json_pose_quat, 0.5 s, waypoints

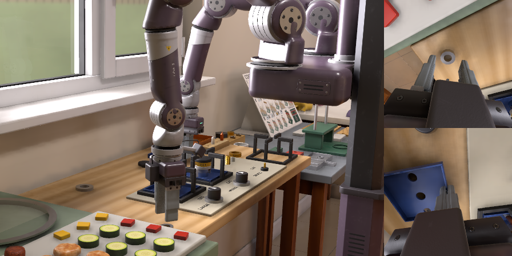R 459 -132 30, 0 0 -100, -100 -1 0, 2. L 218 408 47, -1 -1 -100, 81 -59 0, 45. Base. Camera -432 1540 514, 45 -87 -21, -88 -47 3
{"right": {"position": [0.459, -0.132, 0.030], "rotation": [0.001, 0.711, -0.704, 0.000], "gripper": 0.002}, "left": {"position": [0.218, 0.408, 0.047], "rotation": [0.002, 0.892, 0.452, -0.005], "gripper": 0.045}, "base": [0.000, 0.000, 0.000]}

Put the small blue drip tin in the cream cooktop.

{"right": {"position": [0.324, -0.166, 0.063], "rotation": [0.002, 0.705, -0.710, -0.001], "gripper": 0.000}, "left": {"position": [0.217, 0.408, 0.047]}}
